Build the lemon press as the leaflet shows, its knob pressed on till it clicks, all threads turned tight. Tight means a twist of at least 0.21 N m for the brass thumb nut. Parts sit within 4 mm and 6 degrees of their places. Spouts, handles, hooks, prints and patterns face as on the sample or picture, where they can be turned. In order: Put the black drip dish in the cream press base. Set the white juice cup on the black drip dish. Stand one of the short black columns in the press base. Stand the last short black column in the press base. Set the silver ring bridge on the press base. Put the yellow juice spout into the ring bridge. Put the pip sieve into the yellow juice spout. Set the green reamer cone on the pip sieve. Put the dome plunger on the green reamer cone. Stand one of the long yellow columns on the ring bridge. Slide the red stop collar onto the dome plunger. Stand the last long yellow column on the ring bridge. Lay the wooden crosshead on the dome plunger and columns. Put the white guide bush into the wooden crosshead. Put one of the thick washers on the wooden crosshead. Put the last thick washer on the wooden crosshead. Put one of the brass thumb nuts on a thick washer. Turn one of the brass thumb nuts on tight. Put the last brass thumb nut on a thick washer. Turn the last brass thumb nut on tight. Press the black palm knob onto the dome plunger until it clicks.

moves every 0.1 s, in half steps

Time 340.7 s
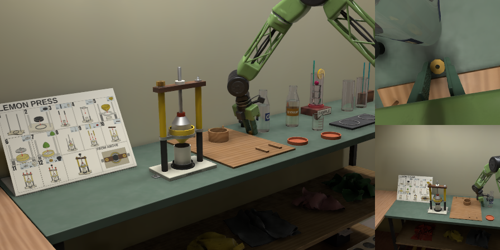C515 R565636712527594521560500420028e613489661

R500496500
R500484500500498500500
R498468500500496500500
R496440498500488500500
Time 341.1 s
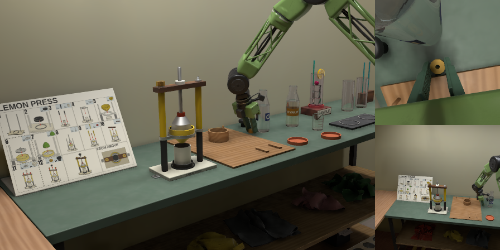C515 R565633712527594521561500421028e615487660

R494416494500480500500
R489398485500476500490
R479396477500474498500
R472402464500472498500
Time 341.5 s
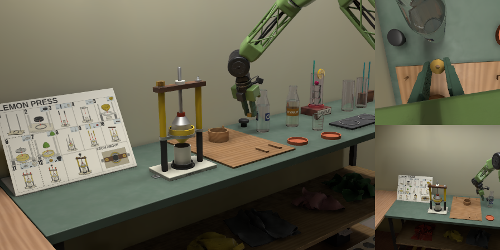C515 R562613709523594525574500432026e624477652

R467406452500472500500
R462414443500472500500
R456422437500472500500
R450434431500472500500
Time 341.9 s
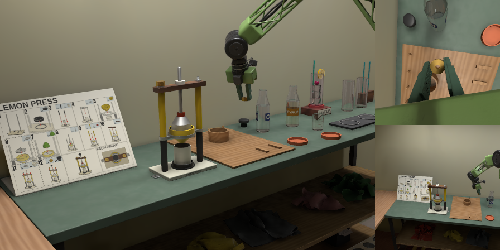C515 R554595697517594530586500449026e630469640

R449440426500474500500
R445446420500472500500
R445448418500472500500
R443448418500472500500
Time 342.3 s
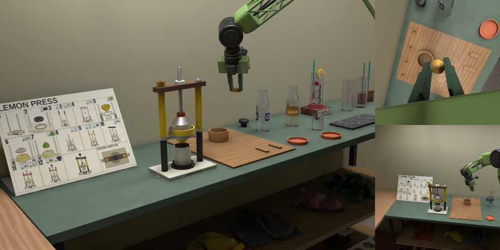C515 R543582680511594533595500468026e632465629

R445452418498472500500
R443452418498472500500
R443452418500472500500
R443450418500472500500
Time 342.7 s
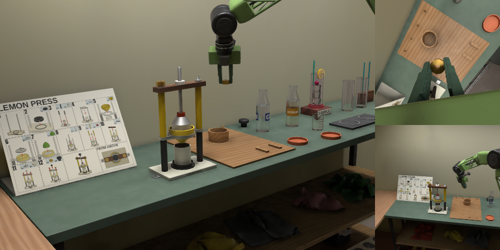C515 R531572663505594534599500488026e631464620

R443450418500472502500
R445450418500474502500
R445452418500474500500
R443452418500472500500
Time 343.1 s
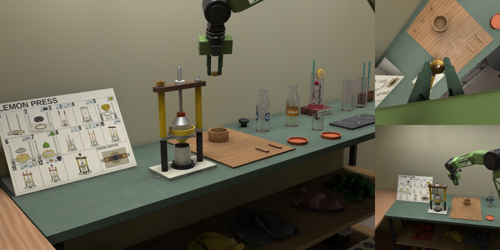C515 R519561645497594534600500508026e630464611

R443452418500472500500
R447452420498474500500
R451458427498476500500
R463468445500482502500
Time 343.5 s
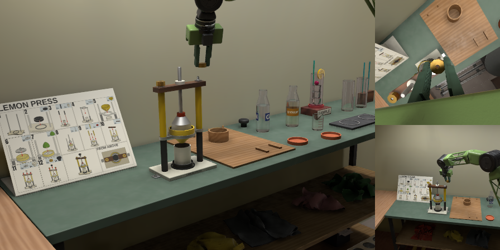C515 R508551628491594533596500527026e626466604

R478480466500488502500
R491490485500494500500
hold
R498500500
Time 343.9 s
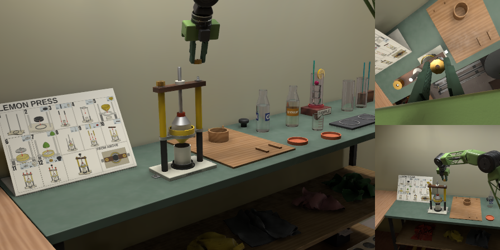C515 R505548623489594532594500533026e626466602

hold
R500502500
R502512500
R502522500
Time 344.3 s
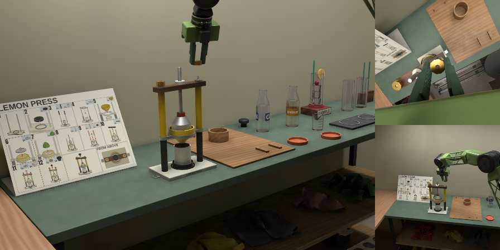C515 R505550623489594532595500533026e625466602

R500532500
R500538500
R500534500
R500524500
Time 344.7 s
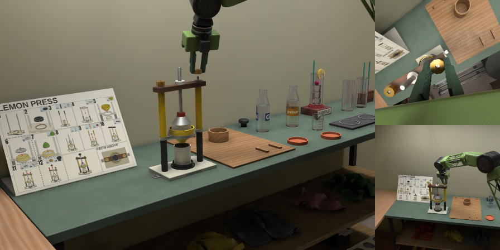C515 R505557624489594532595500533026e624467602

R500518500
R500516500
R500514500
R500512500
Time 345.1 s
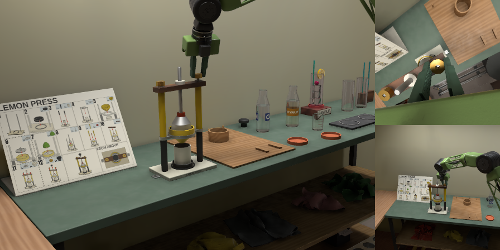C515 R505560624489594532595500533026e623468602

hold
hold
R500502500500500500510
hold
hold
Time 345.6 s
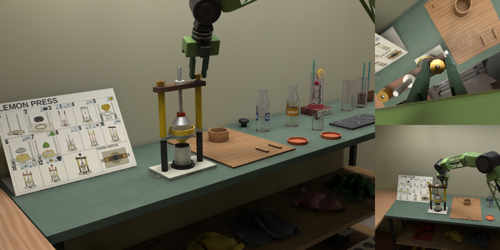C515 R505561624489594533595500533037e623468602

hold
hold
R500500498494500500500
R500502496488500497500
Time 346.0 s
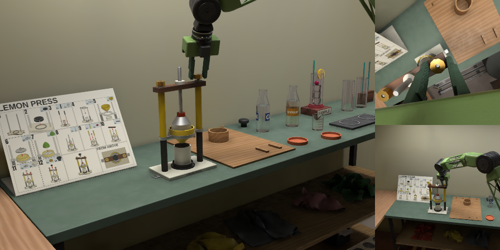C515 R505561623489595530594500533037e623468602

R502502498480500493500
R502504496473500490500
R502502494467500490500
R500500494467500490500
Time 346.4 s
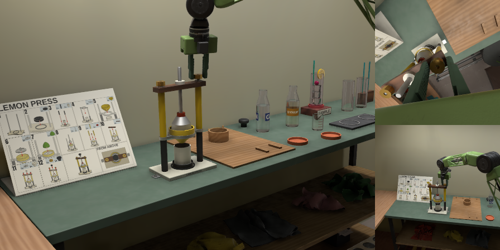C515 R506561622496599510595500533037e621470607

R500500496474500492500
R500500496484500495500
R502500496492500497500
hold
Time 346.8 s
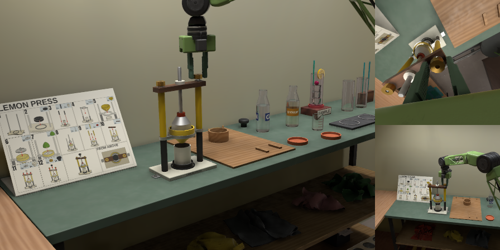C515 R506561622500600500595500533037e618472611

hold
R500498500500500500483
hold
hold
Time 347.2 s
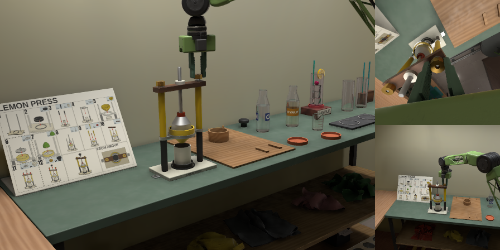C515 R506561622500600500595500533027e618472611

hold
hold
hold
R500500500500500500490
R500502500
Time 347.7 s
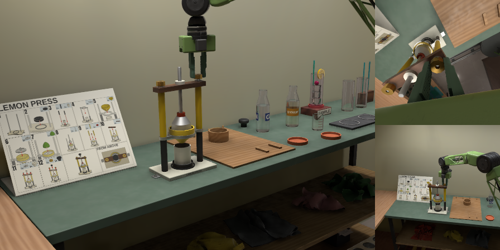C515 R506561622500600500595500533027e618472611

R500504500
hold
R500506500
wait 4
R500506500500532500500
R500506500500564500500
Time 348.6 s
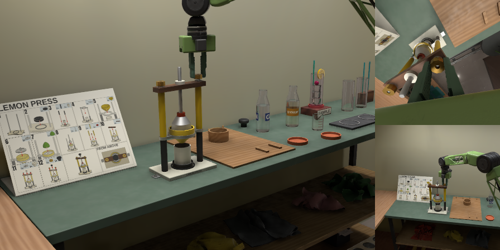C515 R506561622500600500597500525026e618472611

R500506500500578500500
R500506500500580500500
R500506500500580500500
R500504500500580500500
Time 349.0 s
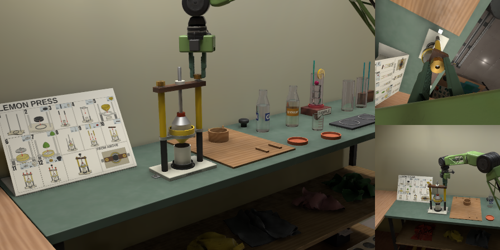C515 R506561622500600500595500468026e618472611

R500504500500580500500
R500504500500578500500
R500504500500578500500
R500504500500580500500
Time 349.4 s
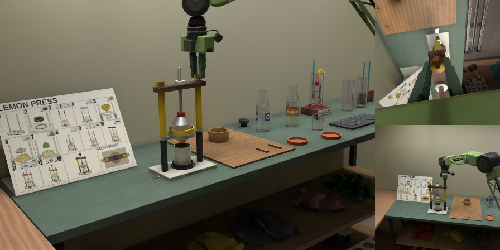C515 R506561622500600500568500427026e618472611

R500504500498580500500
R500504500498574500500
R500504500500548500500
hold
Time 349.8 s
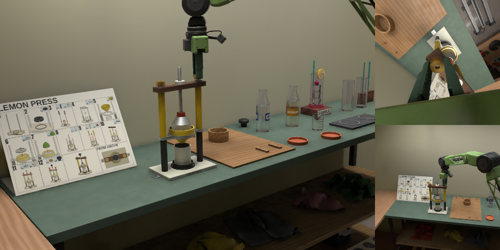C515 R506561622500600500518500402026e618472611

hold
hold
R500504500500502500510
R500504500500502500509
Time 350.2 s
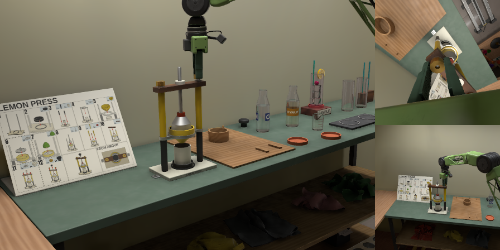C515 R506562622500600500517500401031e618472611

hold
hold
R500500500500482500500
R500500500500450500500
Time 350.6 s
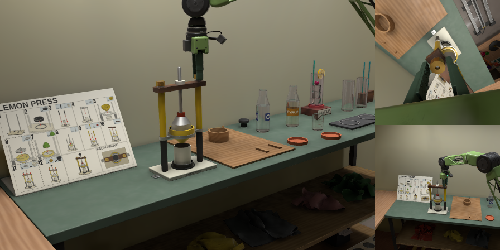C515 R506562622500600500526500403036e618472611

R500500500500426500500
R500500500500418500500
R500500500500418500500
R500500500500418500500
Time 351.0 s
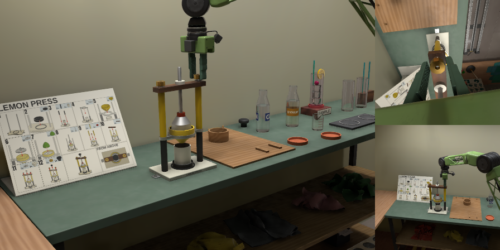C515 R506562622500600500576500435036e618472611

R500500500500418500500
R500500500500416500500
R500500500500416500500
R500500500500418500500
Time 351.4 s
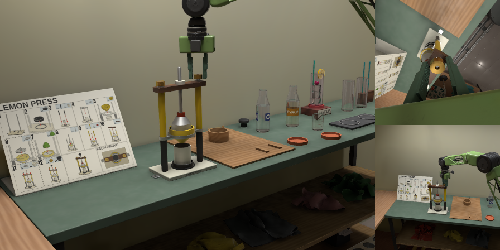C515 R506562622500600500599500483036e618472611

R500500500500418500500
R500500500500418500500
R500500500500418500500
R500500500500418500500
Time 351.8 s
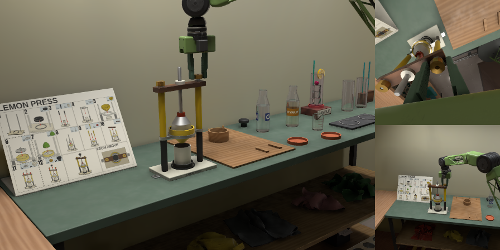C515 R506562622500600500587500549036e618472611

R500500500500418500500
R500500500500418500500
R500500500500418500500
R500500500500418500500
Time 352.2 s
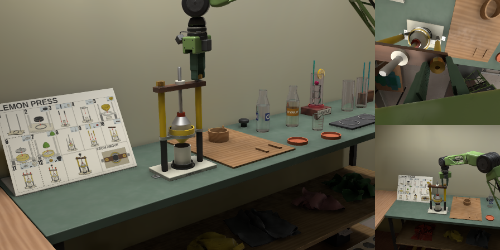C515 R506562622500600500544500590036e618472611

R500500500500418500500
R500500500502418500500
R500500500502418500500
R500500500500418500500
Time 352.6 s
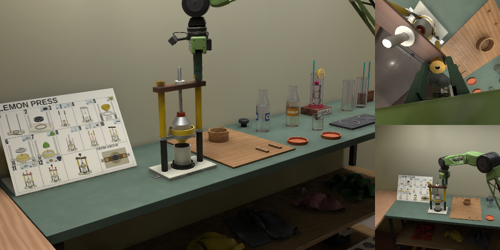C515 R506562622500600500485500599036e618472611

R500502500500418500500
R500502500500418500500
R500500500500416500500
R500500500500416500500
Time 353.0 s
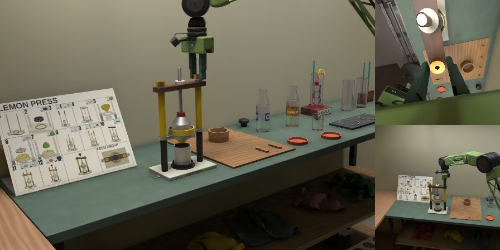C515 R506562622500600500430500572036e618472611

R500500500500418500500
R500498500500418500500
R500500500500418500500
R500500500500418500500
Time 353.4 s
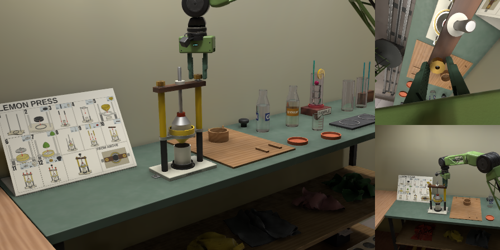C515 R506562622500600500402500519036e618472611

R500500500500418500500
R500500500500418500500
R500500500500418500500
R500500500500418500500
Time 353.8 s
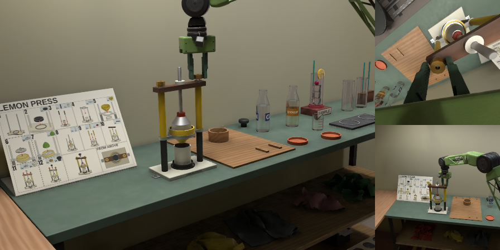C515 R506562622500600500408500460036e618472611

R500500500500418500500
R500500500500424500500
R500498500500442500500
R500496500500462500500
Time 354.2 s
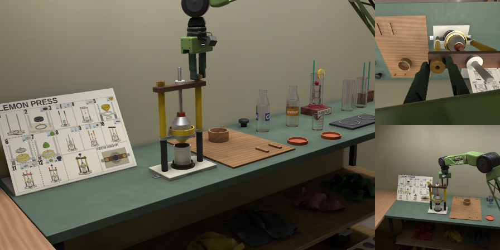C515 R506562622500600500438500421036e618472611

R500496500500482500500
hold
hold
R500500500500500500482
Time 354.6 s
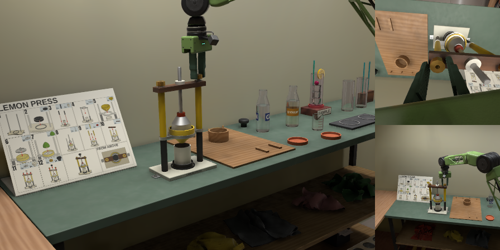C515 R506561622500600500442500419036e618472611

hold
hold
hold
hold
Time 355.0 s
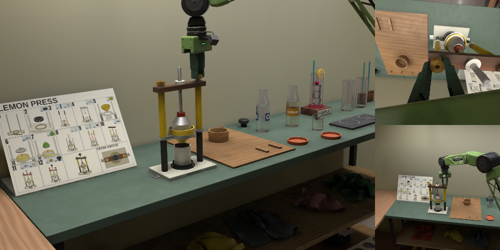C515 R506561622500600500442500418027e618472611

R500500500
R500500500500514500500
R500500500500544500500
R500500500500570500500
